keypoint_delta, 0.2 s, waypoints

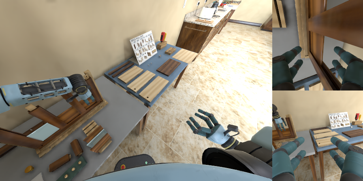R 301 444 192, -58 9 81, 82 7 57, 60, tips 19 -38 131, 19 38 131, -19 38 131, -19 -38 131. L -343 512 364, -30 91 27, -70 -40 59, 75, tips 19 46 131, 19 -45 131, -19 -46 131, -19 46 131. Base. Camera 1464, 0 77 64, 100 0 0

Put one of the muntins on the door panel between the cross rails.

R500500500497500497504500503t500499501i500500500m500501500r500499500 L533485474488496493501501498t500500500i500500500m500500500r500500500 B500500500
